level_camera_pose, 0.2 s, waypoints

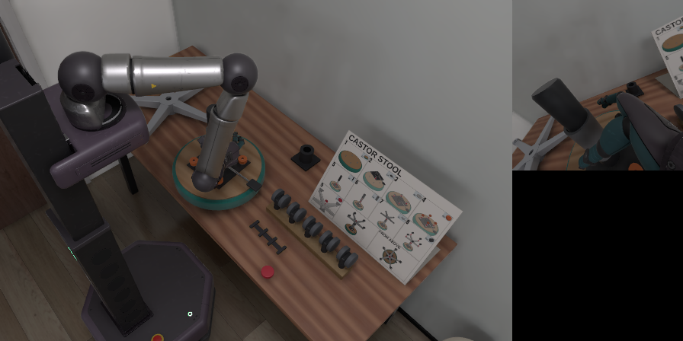R -111 1085 1017, -36 44 83, 92 0 40, 96, tips 15 -12 123, 23 106 124, 7 107 126, -10 40 66, -21 39 60. Base. Camera 1307, 1 77 64, 100 -1 0
R472771504464544583592500540096t500500500i500500500m500500500r500500500l500500500 B500500500

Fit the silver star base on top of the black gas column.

R474769499464544583592500540096t500500501
